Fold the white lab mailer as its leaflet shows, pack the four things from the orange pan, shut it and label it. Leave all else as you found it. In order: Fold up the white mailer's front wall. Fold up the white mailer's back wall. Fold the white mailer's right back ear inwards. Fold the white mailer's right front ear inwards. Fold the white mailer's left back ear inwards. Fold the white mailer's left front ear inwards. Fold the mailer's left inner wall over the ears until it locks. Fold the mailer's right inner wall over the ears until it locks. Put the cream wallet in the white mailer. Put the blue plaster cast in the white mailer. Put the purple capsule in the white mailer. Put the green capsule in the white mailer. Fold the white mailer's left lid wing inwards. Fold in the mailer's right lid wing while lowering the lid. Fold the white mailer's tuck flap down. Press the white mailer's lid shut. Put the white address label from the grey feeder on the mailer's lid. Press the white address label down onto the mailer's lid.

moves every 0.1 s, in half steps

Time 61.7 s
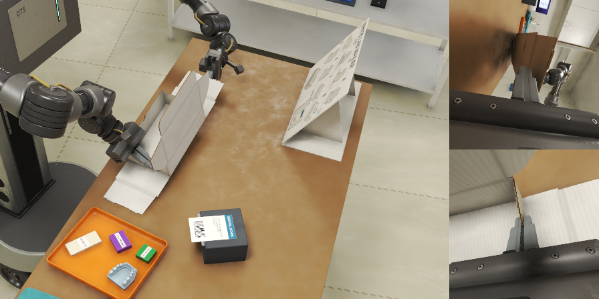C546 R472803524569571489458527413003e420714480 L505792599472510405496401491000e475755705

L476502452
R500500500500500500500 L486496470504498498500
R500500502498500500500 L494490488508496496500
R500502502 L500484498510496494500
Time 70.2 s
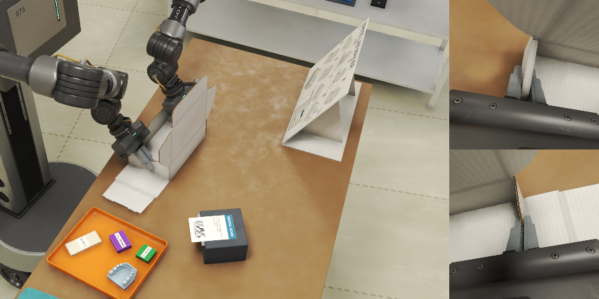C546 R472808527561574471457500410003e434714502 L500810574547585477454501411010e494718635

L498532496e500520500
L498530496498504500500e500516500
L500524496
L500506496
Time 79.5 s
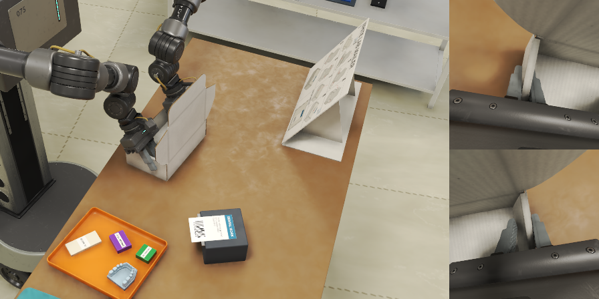C546 R475806526547583471455494411026e433706503 L500810573546585475453500412009e495718636

R492500492476500514490
R492500490488500508490
R492504490498500502490
R494504488506500498500
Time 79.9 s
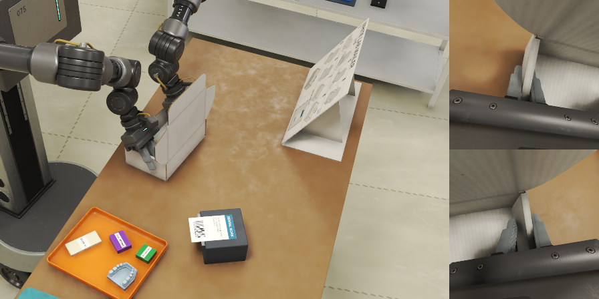C546 R474805526545583466456487411026e434705506 L500810573545585474452499412009e495719636

R494502490512500496490
R496500494514500494490
R498500498510500496490
R498500498504502500491
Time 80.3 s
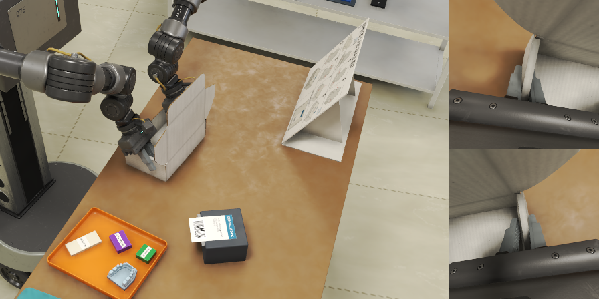C546 R474805525549583475456499410016e430706497 L500810573546585474452499412009e495718636

R496502498500502502492
R498502498498500502493
R498502498496498502493e504494510
R498502498496500502493
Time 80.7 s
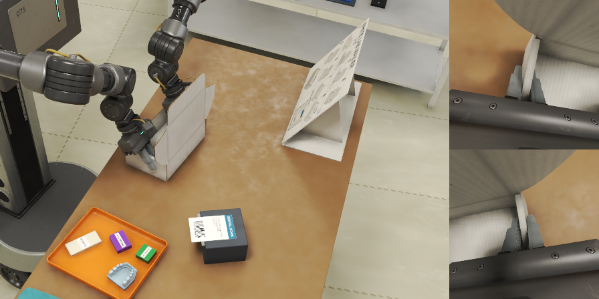C546 R474805525549584475455500411012e430706497 L500810573546585475453499412009e495718636

R496502498496500502494
R498500500498498502495
R500500500498498502495
R500500500500498500495 L502500500
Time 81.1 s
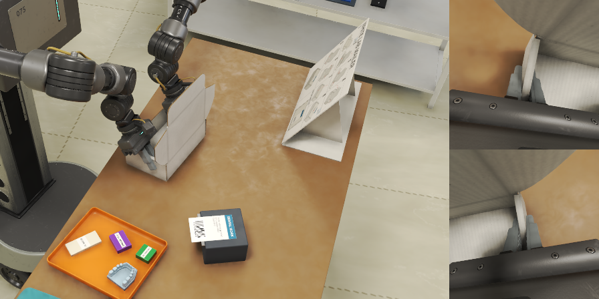C546 R474805524548584474455498411009e431705498 L500810573546585475453500412009e495718636

hold
hold
R498510500498498500506
R498520500
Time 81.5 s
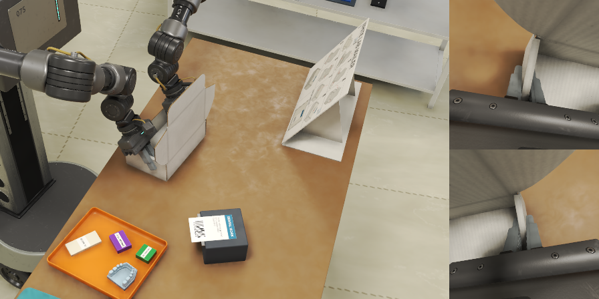C546 R474805524548584474454499411009e431705498 L500810573546585475453500412009e495718636

R498528500
R496534500500498502500
R496534500500498504506
R496532498
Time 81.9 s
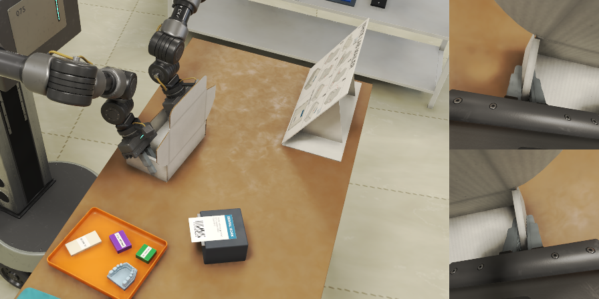C546 R474809525548584474455498411010e431709498 L500811573545586477453500412009e495718635

R498530496
R498528496
R500524496
R500518496
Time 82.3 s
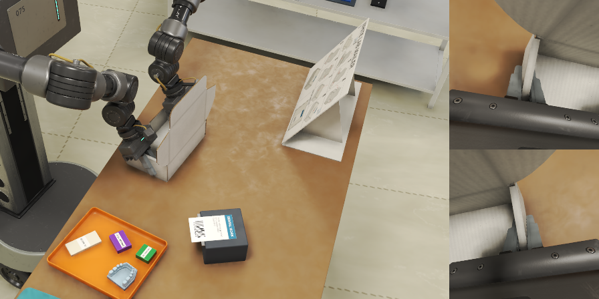C546 R474811525547585475455499411010e431710497 L500811573545586477453501412009e494718635

R500500496
R500484496
R502482496
hold
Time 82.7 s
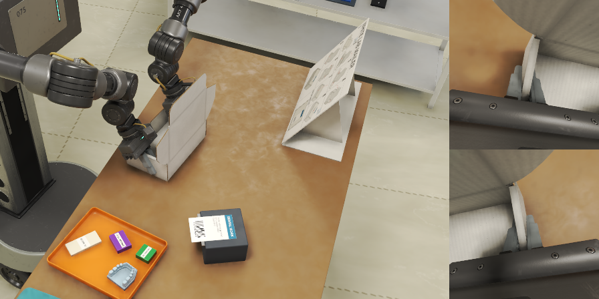C546 R474809524547584474455498411010e431709498 L500810573547585474453499412009e495718636

hold
hold
R500498500
L500502502502502500515
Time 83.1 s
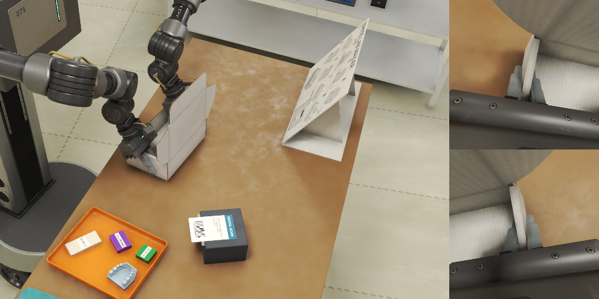C546 R474809524547584474455497411010e431709498 L500810573547585474453499412009e495718636

hold
hold
hold
hold
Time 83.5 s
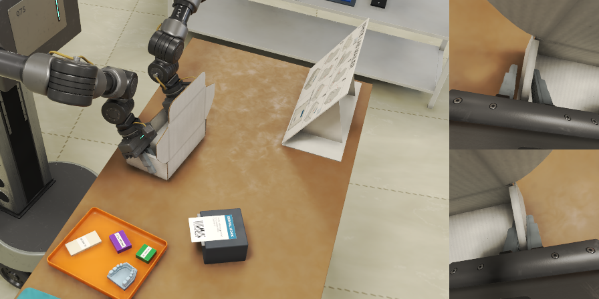C546 R474808524548584473455497411010e431709498 L500810573546585474453499412024e495718636

L500502500
L492486504500500500500
L478460512e498462494
R498498500500500498506 L470432516500500500500e494436494
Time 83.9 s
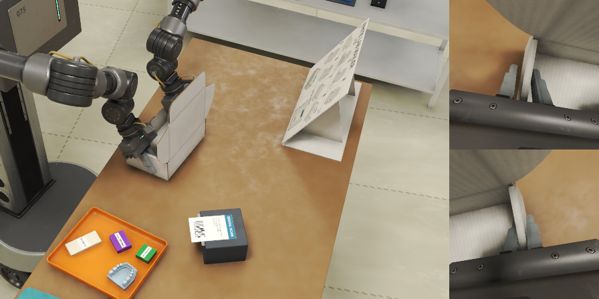C546 R474808524548584474455497411009e431708498 L499807574546585475453499412024e494715636

L470418518
R500500486502498500500 L476418532504498506500
R504500462506496500500 L485422556508498516500
R507500432508494500500 L493438582514498526504
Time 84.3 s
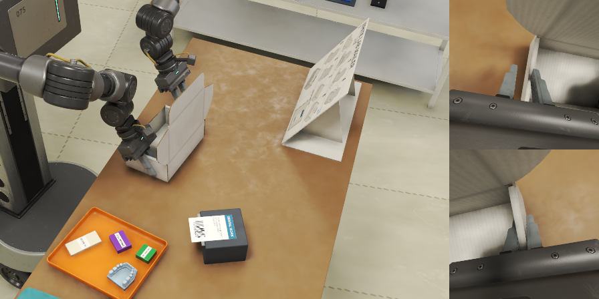C546 R474808521548584475456499410009e429709494 L494791581543587477453499412024e493701641

R507500410506494498500e431518391 L495454598518496532500
R505504408502494498500 L495462608520494534506
R503514432500494498500 L497464608518494536500e487466610
R502516462500496500515 L497470586514496530500e483466582
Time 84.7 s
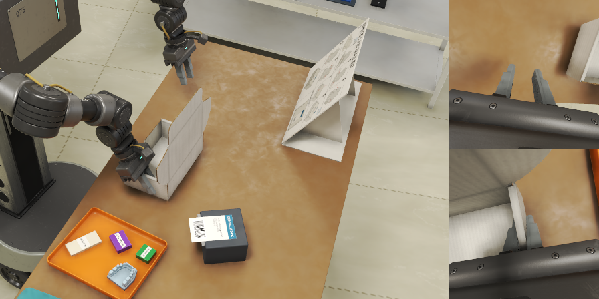C546 R475810505550584479460501408009e417712476 L493782601523597489456500410030e492693663

R502510486 L500484548
hold
hold
R490488500 L500500496
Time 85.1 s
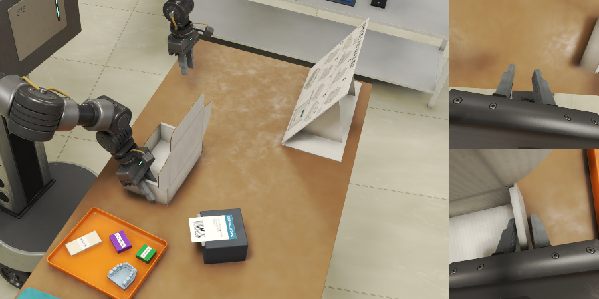C546 R475811503549585480461501408024e416712475 L493780607516598492457499410030e491690668

R476458510
R466424516
R466406512
R466402488500502502516
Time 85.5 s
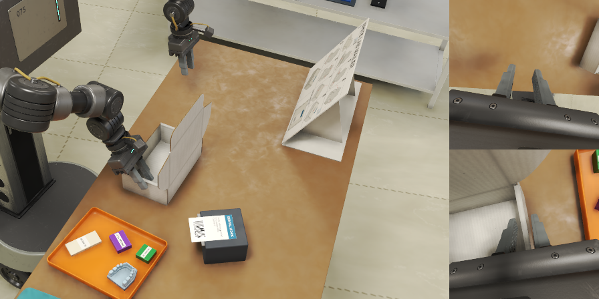C546 R470798505550584480461501408024e413703473 L493780607516598492457500410030e491690668

R464410452502506506500e440424469
R461420420504508508530e418434455
R459428404504510510500
R459434402504510510521
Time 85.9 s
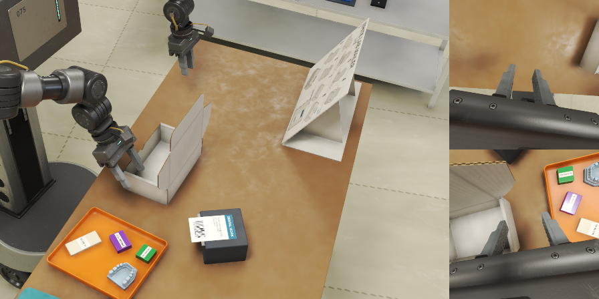C546 R462781491545587479457501410058e398690465 L493780607516598492457500410030e491690668

R461432402504510510500
R461434402504510510522
R461434402504508510500e416474473
R461434400504508510521e420474479
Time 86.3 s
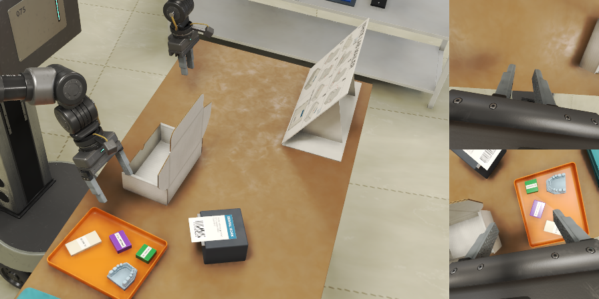C546 R454768471537590479451500413093e379684457 L493780607516598492457500410030e491690668

R461434400504508510500e430478485
R469450424504508508500
R484474462
R496494490
